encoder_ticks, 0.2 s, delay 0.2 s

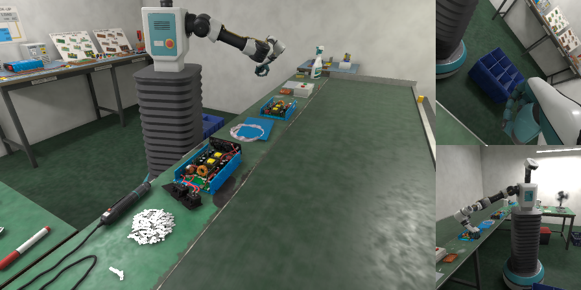R joints 13 66 80 99 -86 -88, 400 -518 123, 12 -6 -99, 22 97 -3, 0, tips 18 38 107, 20 54 108, 7 45 64, -10 42 57, -22 42 52. Torso joints 330. Base. Camera -1406 -487 556, 87 13 -48, 15 -99 0
2191,2797,2963,3175,1067,1046,0,18,38,107,20,54,108,7,45,64,-10,42,57,-22,42,52,330,0,0,2048

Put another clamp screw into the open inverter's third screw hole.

2190,2798,2964,3175,1068,1046,0,18,42,105,20,49,105,7,45,64,-10,42,57,-21,41,53,330,-7,10,1952
